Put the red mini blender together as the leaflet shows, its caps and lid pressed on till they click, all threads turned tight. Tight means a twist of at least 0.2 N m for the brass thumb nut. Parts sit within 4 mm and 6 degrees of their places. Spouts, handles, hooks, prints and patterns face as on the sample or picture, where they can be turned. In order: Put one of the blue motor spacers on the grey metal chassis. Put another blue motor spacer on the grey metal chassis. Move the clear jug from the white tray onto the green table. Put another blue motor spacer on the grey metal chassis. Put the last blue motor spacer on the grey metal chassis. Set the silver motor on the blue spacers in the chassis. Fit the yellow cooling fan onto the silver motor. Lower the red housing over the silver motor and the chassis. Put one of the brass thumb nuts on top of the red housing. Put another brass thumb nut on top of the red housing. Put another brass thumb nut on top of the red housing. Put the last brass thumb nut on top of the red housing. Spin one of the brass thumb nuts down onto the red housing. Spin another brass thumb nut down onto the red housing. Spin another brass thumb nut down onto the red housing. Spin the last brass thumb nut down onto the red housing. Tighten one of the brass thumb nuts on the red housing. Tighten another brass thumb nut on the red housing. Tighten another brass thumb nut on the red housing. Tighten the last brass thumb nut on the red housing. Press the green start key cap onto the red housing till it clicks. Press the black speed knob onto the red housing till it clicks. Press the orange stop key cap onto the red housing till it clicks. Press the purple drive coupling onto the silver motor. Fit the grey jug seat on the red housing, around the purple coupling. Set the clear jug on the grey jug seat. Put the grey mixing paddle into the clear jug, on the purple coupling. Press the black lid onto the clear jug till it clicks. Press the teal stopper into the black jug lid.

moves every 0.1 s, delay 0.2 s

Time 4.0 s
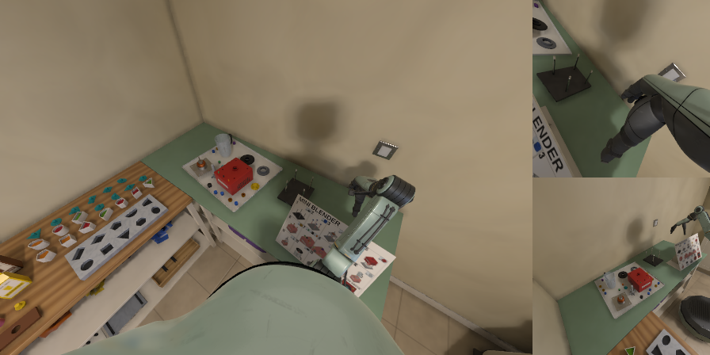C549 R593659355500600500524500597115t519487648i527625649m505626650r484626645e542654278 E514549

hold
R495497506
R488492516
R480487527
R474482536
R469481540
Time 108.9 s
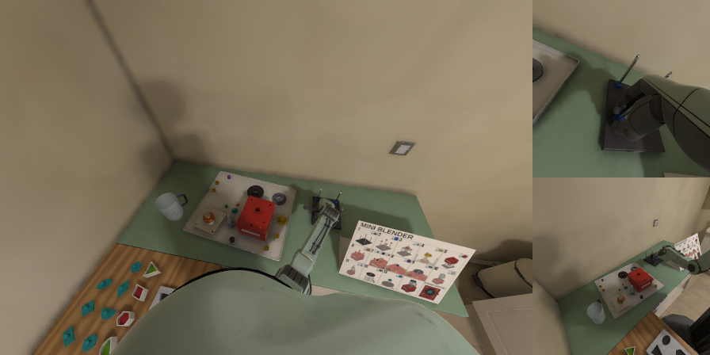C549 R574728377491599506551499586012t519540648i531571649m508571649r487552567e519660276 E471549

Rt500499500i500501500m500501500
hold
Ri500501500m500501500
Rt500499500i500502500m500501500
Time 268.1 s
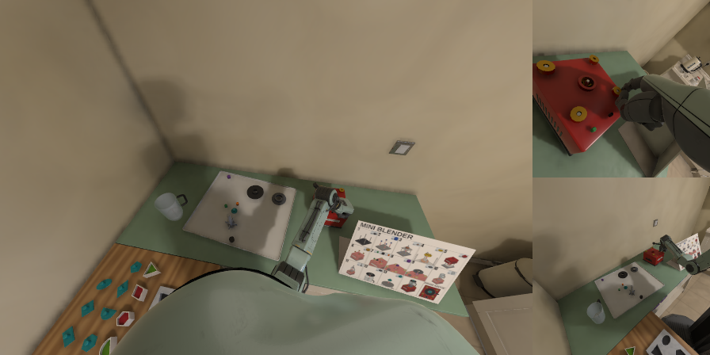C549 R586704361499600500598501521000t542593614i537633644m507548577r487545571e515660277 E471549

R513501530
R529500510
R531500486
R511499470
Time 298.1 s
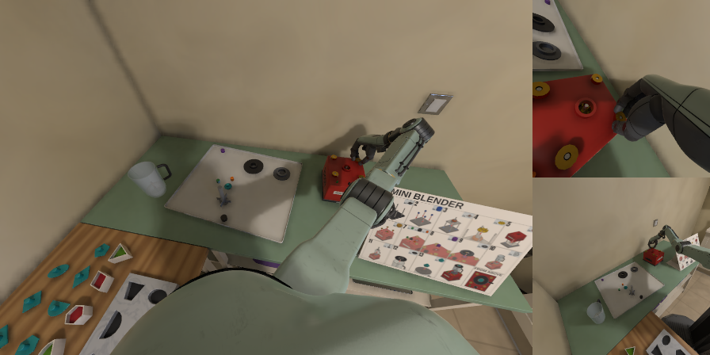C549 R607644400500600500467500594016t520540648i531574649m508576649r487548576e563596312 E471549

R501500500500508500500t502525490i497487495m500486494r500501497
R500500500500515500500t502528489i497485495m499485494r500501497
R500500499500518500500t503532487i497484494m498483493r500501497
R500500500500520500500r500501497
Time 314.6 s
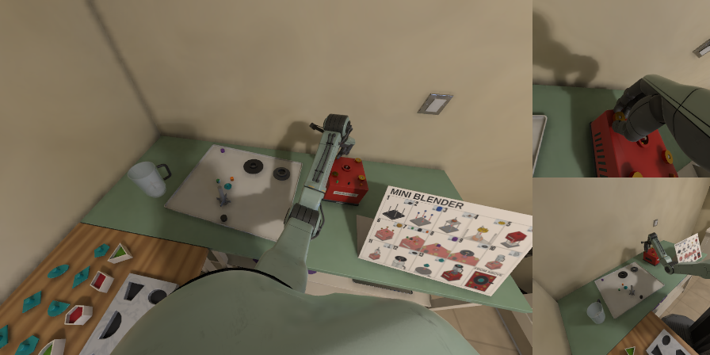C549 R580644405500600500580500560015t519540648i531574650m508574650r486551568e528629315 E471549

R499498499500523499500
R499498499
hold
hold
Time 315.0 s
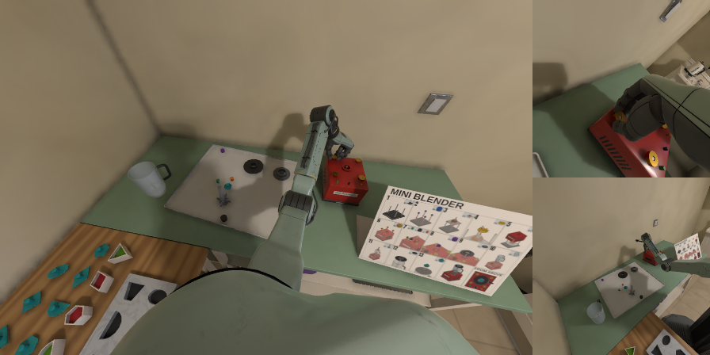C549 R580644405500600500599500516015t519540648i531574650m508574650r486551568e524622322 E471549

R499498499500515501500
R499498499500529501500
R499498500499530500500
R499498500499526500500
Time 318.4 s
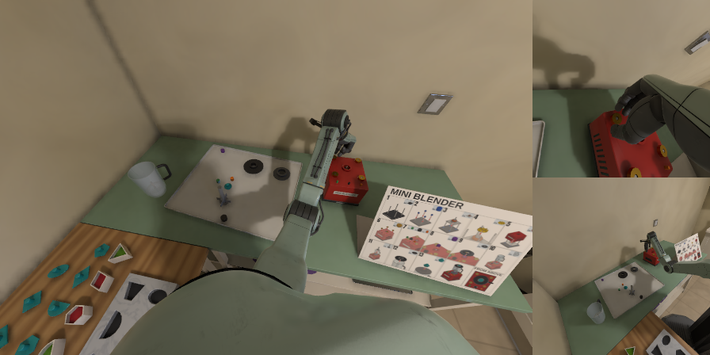C549 R580640405500600500577500563030t520531648i531580650m508581650r486548580e528627317 E471549

R501500500500469501500
R501500500500468501500
R501500499500468501500
R501500499500468501500
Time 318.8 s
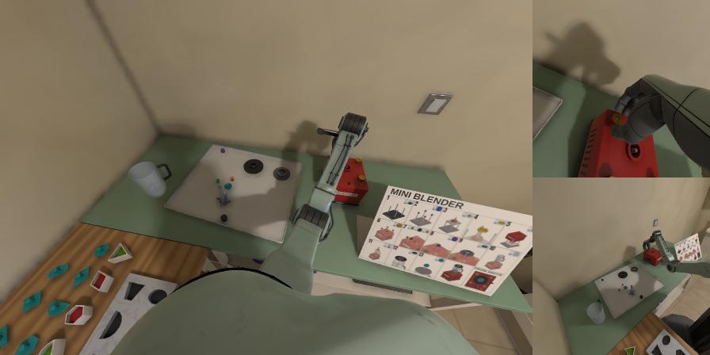C549 R580640405501600499539500592030t520531648i531580650m508581650r486548580e535628313 E471549

R501500500500468501500
R501500500500468501500
R501500500500468502500
R501500500500468502500
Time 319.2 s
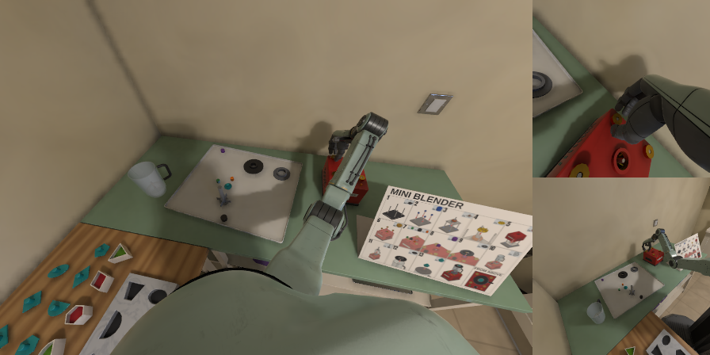C549 R580640405501600500491500600030t520531648i531580650m508581650r486548580e543623312 E471549

R501499500500472501500
R500499500500477500500
R500499500500480500500
R500502500500484500500
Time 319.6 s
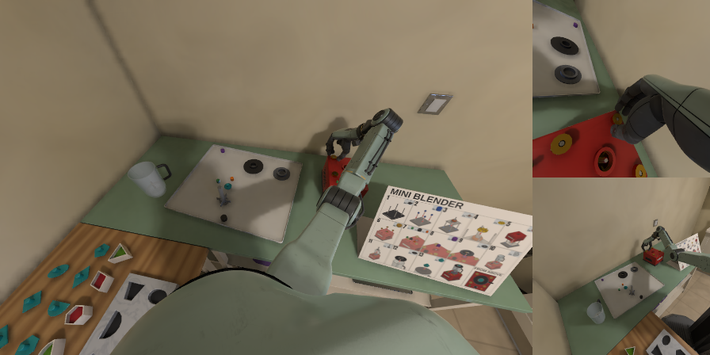C549 R580640405500600500448500585030t520531648i531580650m508581650r486548580e550609316 E471549

R500507500500491500500
R500510499
hold
hold
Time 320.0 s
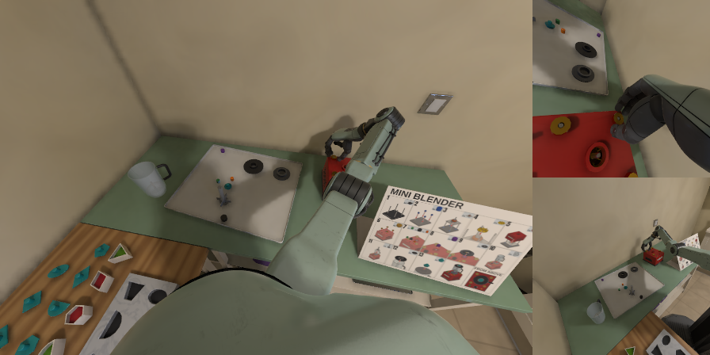C549 R581642405500600500432500573030t520531648i531580650m508581650r486548580e554598319 E471549

hold
hold
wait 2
R500501501
hold
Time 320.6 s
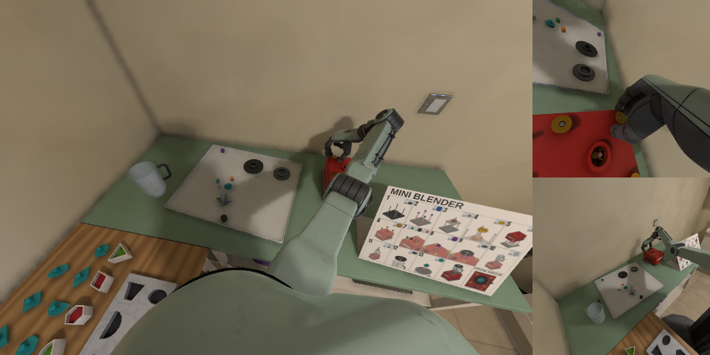C549 R581643405500600500432500574030t520531648i531580650m508581650r486548580e554599319 E471549

hold
Rm500499500
Rt500504500i500496500m500495500
Rt500507500i500492500m500492500
Rt500510500i500490500m500490500
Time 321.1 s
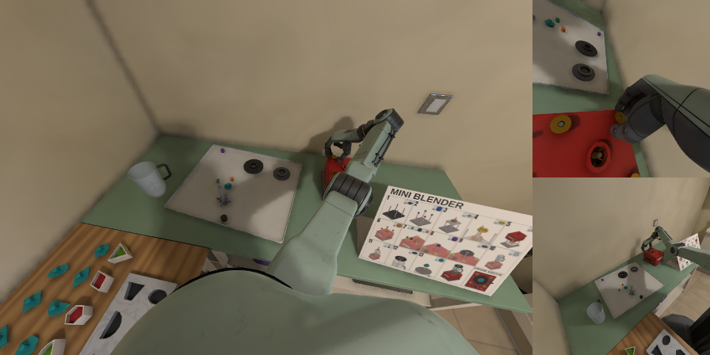C549 R581644405500600500432500574030t520531648i531580650m508581650r486548580e554598319 E471549

Rt500509500i500495500m500500499
Rt501507497i499497498m500495497r500500499
Rt502520493i498491496m499489495r500500497
Rt502521492i498488496m499487495r500500496
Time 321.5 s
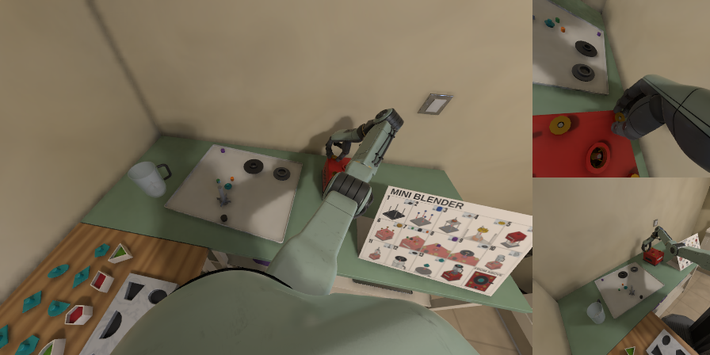C549 R581643405500600500432500574019t520537649i531574651m508577650r486548580e554598319 E471549

Rt502522493i498488496m499486495r500500496
Rr500500496
R501499499500501500500r500500497
R501499499500507500500t502522492r500501497
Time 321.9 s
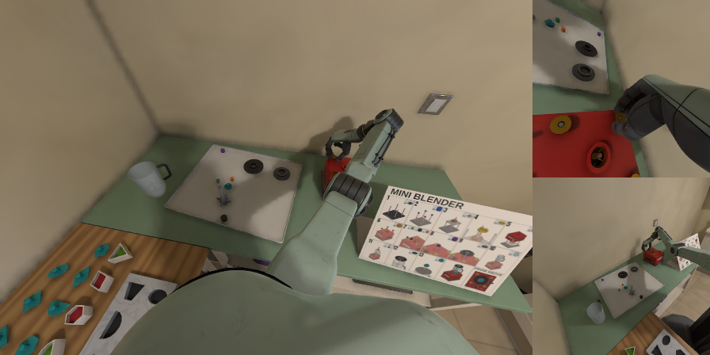C549 R581644405500600500432500574016t520539648i530573650m508575650r486548575e554598319 E471549

R500499499500515500500t502525491i498487496m499485494r500501497
R500499499500519500500t502528489i498485495m499484493r500501497
R500499499500521500500r500501497
R500499500500525500500t503526490i498486495r500501497
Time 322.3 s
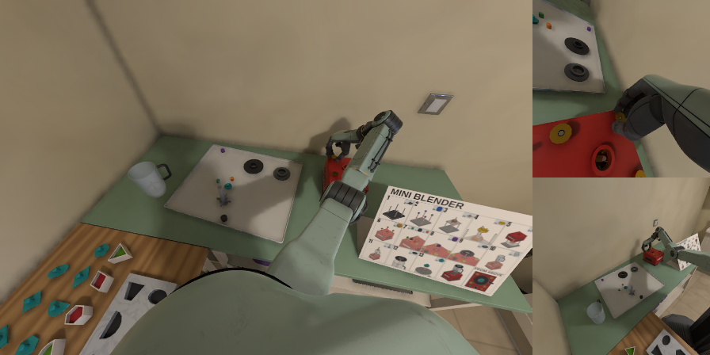C549 R581644405500600500444500583016t519539648i530573650m507575650r486549571e552605317 E471549

R500499500500530500500t505528489i497486495r500501498
R500499500500535499500t506529488i497485494m500483492r500502499
R500499500500537499500t506530487i497484494
R500499500500528500500
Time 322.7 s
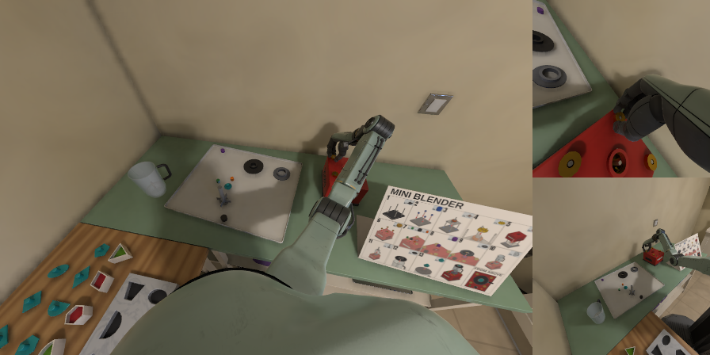C549 R580644405500600500489500599014t517540648i531572650m507575650r486551568e544622312 E471549

R500499500500513500500t508530488
Rt510530488m499482492
hold
Rt512530488
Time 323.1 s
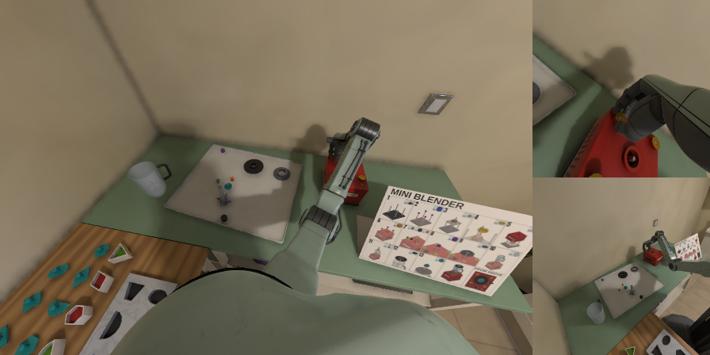C549 R580644405500600500515500599013t514540647i532570649m508575650r486552568e540627310 E471549

R501499499499506500500
R501499499499515500500
R501499500500521500500
R500499500500523500500t512530487i495485494
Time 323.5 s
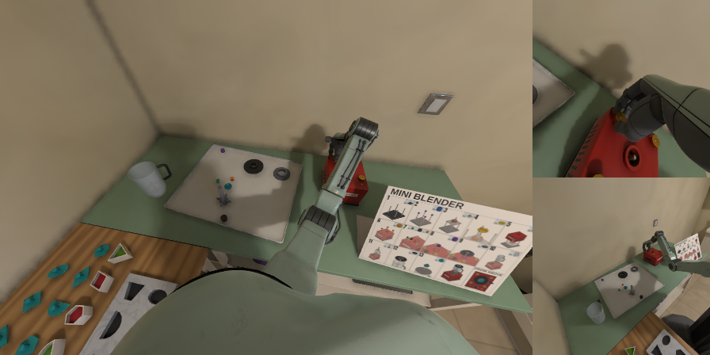C549 R580644405499600500522500598013t515541647i532571649m507574650r486552568e539627310 E471549

R501499499500518499500
R501499499t514530487
hold
R502499499499501500500
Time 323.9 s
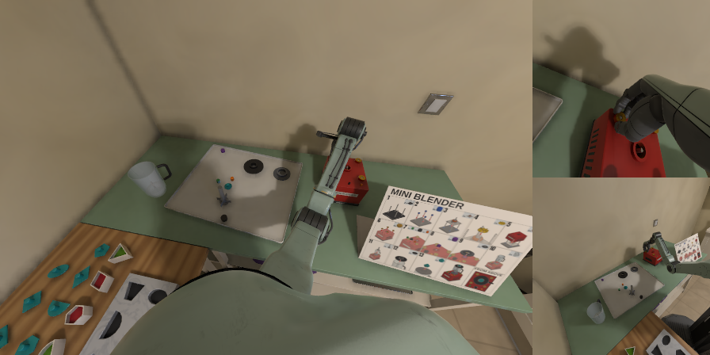C549 R580644405500600501547499588013t514541647i531571649m506575650r486552568e534630311 E471549

hold
Rt515529488i497486494
Rt507514496i498493498m501491497
Rt499500500i499500500m500499500
Rt499500500i499501500m500501500
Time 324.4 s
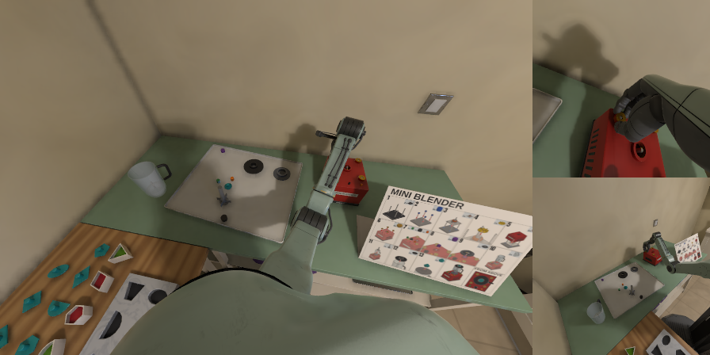C549 R580644405500600500547500588014t515540647i532571649m507575650r486552568e534630311 E471549

Rt500500499
Rt501500499i500500499m500501499
Rt501499500i500501500
Rt501496500i500503500m499504500
Ri499503499m499503500
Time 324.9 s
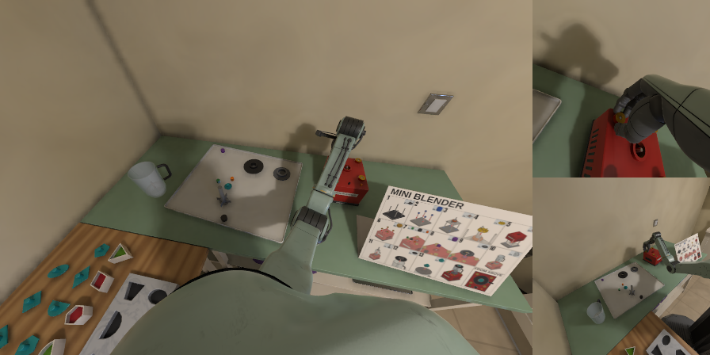C549 R580643405500600500548500588019t514538647i532574649m507577650r486552568e534630311 E471549

Rt500498500i499502499m500501500
hold
hold
Ri499499500
hold
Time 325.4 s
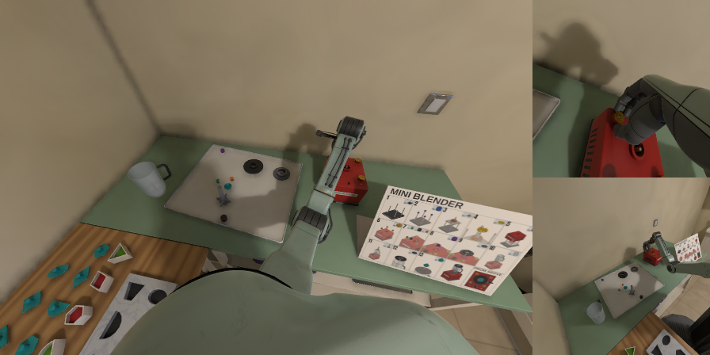C549 R580643405500600500548500588025t514534647i531578649m506579650r486552568e534630312 E471549

Ri500498500
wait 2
Rt505499502i500502501m502498500r500496512
Rt505502502m502495500
Rt504506501m501492500
Rm500495500
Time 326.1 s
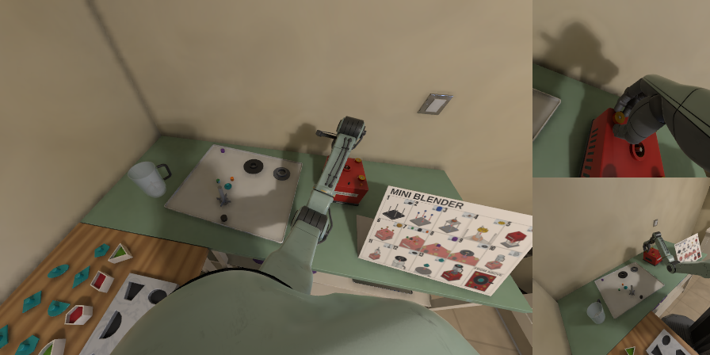C549 R580644405500600500548500588025t517534648i531578650m508578650r486549574e534630312 E471549

Rt501506500m500501500
Rt501508498i499495499m500495498
Rt502521493i498489497m499488495r500501497
Rt504531487i498483495m499481492r500500496
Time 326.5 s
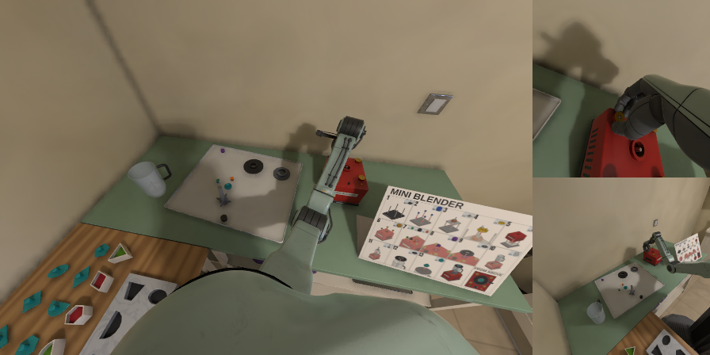C549 R580643405500600500548500588021t519538649i531579650m508576651r486548580e534630312 E471549

Rt504529488i498485495m499483492
Rt504531487m499483492r500500497
R499499500500504500500t505532486i497485495m499482492r500500497
R499499500500517500500r500500497
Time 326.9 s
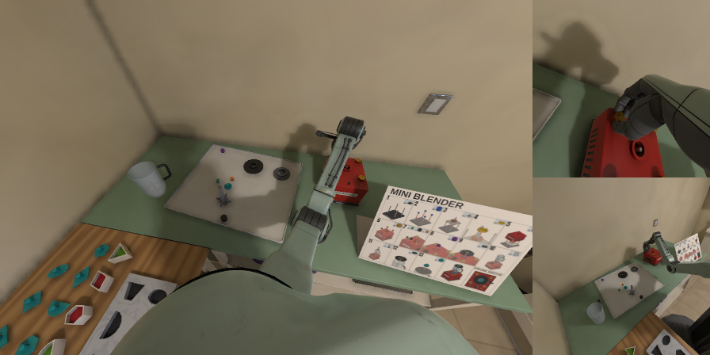C549 R580644405500600500548500588016t519540648i531576650m508574650r486548576e534630312 E471549

R499500500500529500500r500501497
R498500500500534500500i498486495r500501497
R499500500499535500500
R500500500499536500500t512532487i498488496m498478490r500501497
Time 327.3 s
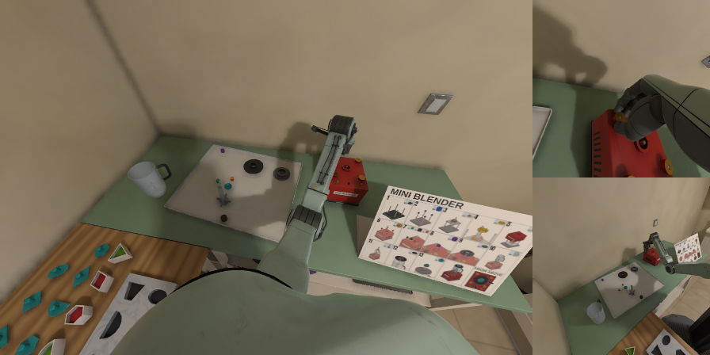C549 R580644405500600501571500570016t514540648i530574649m509576650r486549572e530630313 E471549

R500500499499533500500
R500499500499520500500t515532487m499481491r500501498
R500499499
Rt516531487r500502499
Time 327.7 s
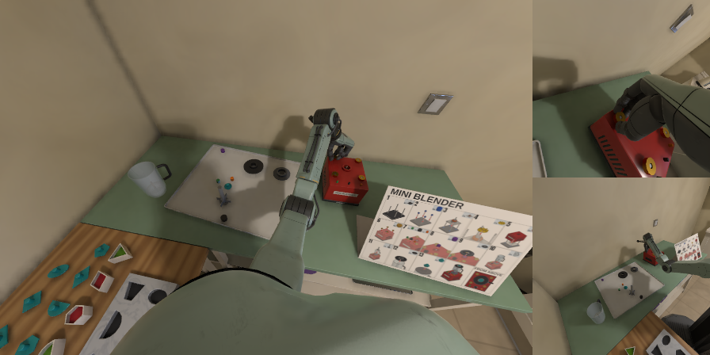C549 R580644406500600500596500529013t512542647i532572649m507575650r486550568e525625319 E471549

R500499498500501500500
hold
R500499498500504500500t516531487m499479490
R501500499500518500500
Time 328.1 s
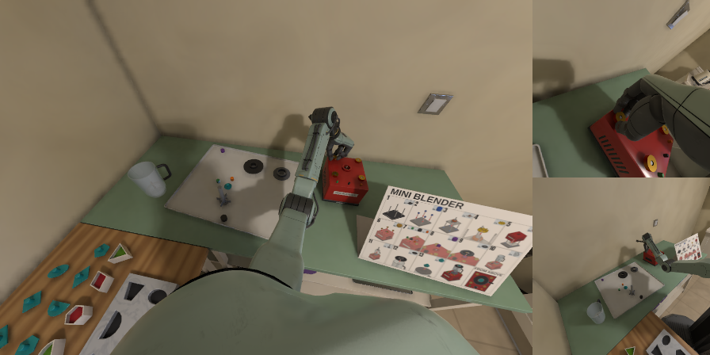C549 R579644406500600500596500527013t513542647i532572649m508576650r486552567e524624320 E471549

R501500499499528500500
R500499498499520500500t518531487
hold
hold
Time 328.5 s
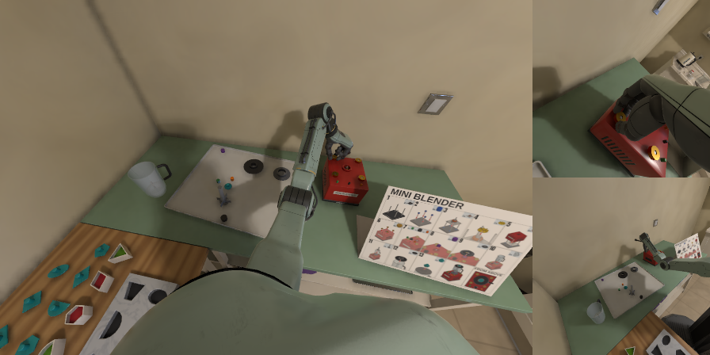C549 R580644406500600500600500503014t512542647i532572649m508577651r486552567e523619324 E471549

Rt514523492i497493497m499483493
Rt504507498i499498499m500495498
Rt500499500i500501500m500501500
hold
Rt501499500
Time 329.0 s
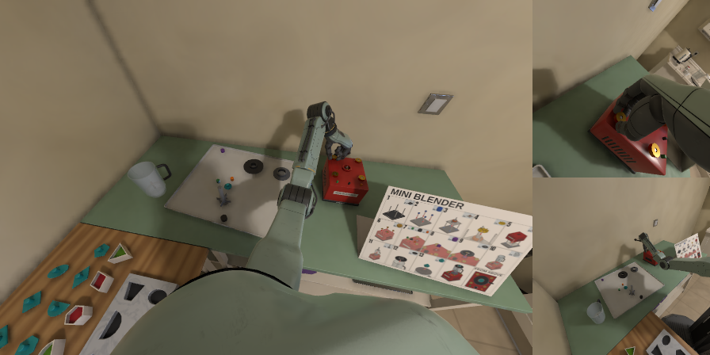C549 R579644406500600500600500501015t512541647i532572649m508578651r486552567e523618325 E471549

Ri499499500m500501500
R500500500500501500500t500497500i499502500m500503500
Rt503493501i499504500r500498504
Rt506492501i499506500m500501499r500499506
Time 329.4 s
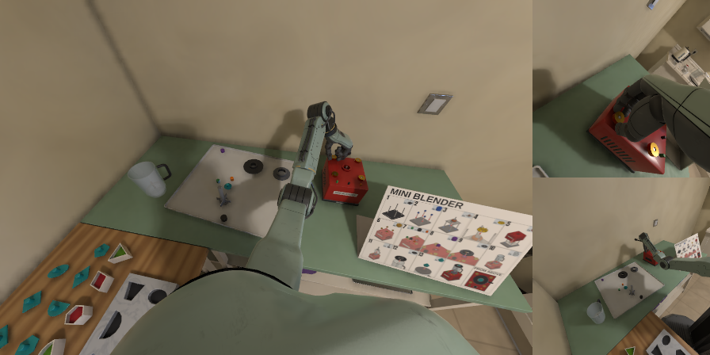C549 R580643406500600500600500500019t512539647i533575649m508579651r486552567e523617325 E471549

Rt506496501i499504500r500499506
Ri499501500r500499506
Rt502501500i500499500m500499500r500499505
Rt501501500r500498505
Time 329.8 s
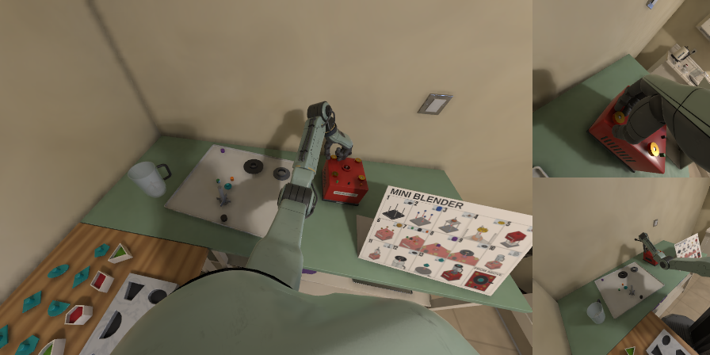C549 R580643406500600500600500499030t517532648i531581649m508581650r486551573e523617326 E471549

hold
hold
hold
R500496499e500496500
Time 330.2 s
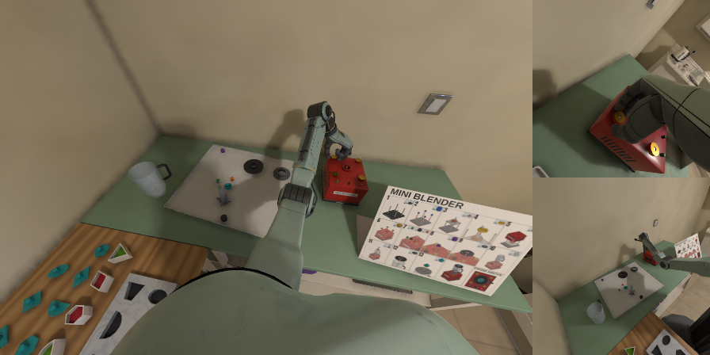C549 R580643406500600500600500499028t519533648i531580649m508580650r486548579e523617326 E471549

R500491499e500491500
R500485500e500485500
R499480500e500480501
R499475500e500477501
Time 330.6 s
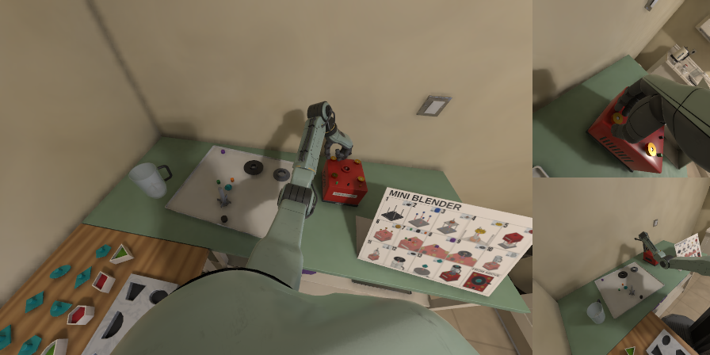C549 R580644406500600500600500499028t519533648i531580649m508580650r486548579e523618325 E471549

R500472500e501475502
R500475500e501477501
R500479500e500479500
R500481499e500480500
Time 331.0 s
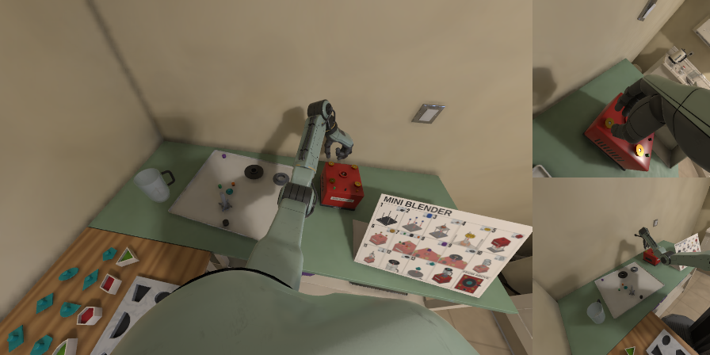C549 R580641406500600500600500499028t519533648i531580649m508580650r486548579e523618326 E471549

R500479500e500479500
R500479500e500479500
R500479500e500479500
R500480500e500479500
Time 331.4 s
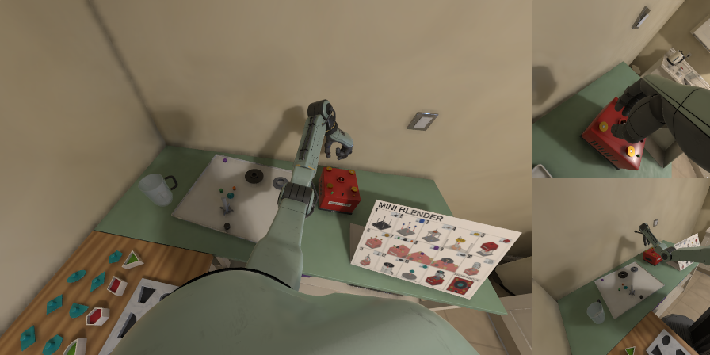C549 R580642406500600500600500499028t519533648i531580649m508580650r486548579e523618326 E471549

R500478500e500478500
R499478500e500478500
R499479499e500479500
R500479499e500479500
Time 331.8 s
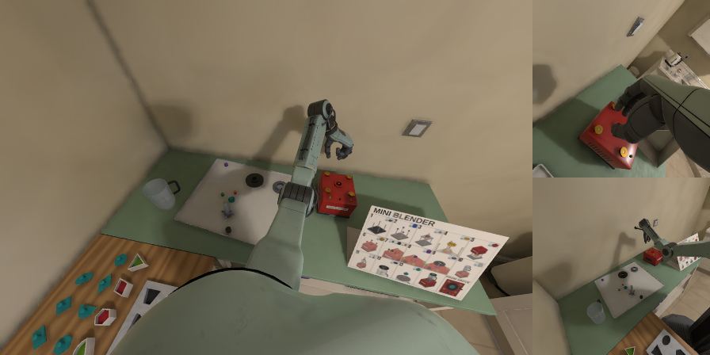C549 R580642406500600500600500499028t519533648i531580649m508580650r486548579e523618326 E471549

R500478500e501478500
R500480500e500479500
R500486500e500482499
R500492500e500489499
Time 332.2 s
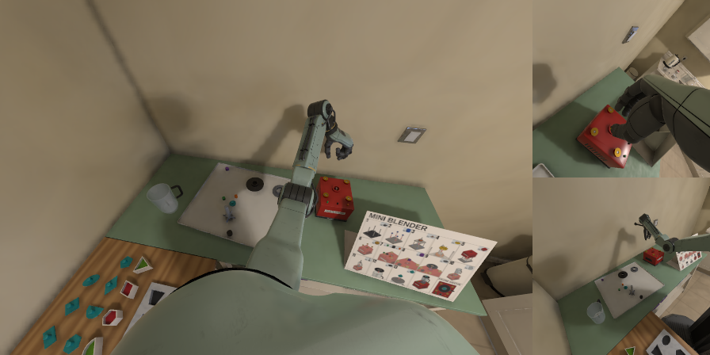C549 R580642406500600500600500499028t519533648i531580649m508580650r486548579e523618326 E471549

hold
hold
hold
hold
